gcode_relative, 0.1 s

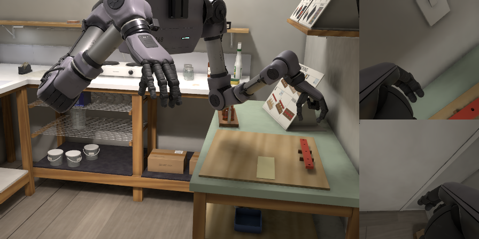R 483 -393 363, 0 0 -100, 100 0 0, 96, tips 15 -12 123, 26 105 124, 5 106 125, -16 106 122, -40 102 103. L 430 361 165, 0 0 -100, -82 -58 0, 46, tips 15 -16 124, 23 -77 125, 5 -78 125, -11 -41 66, -27 -38 59. Base. Camera 1183 -958 571, -71 64 -28, 67 75 2

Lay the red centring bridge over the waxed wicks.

T2 G91 G1 X-0.7 Y0.7 Z-6.0 A0.0 B0.0 C0.0 S46.1
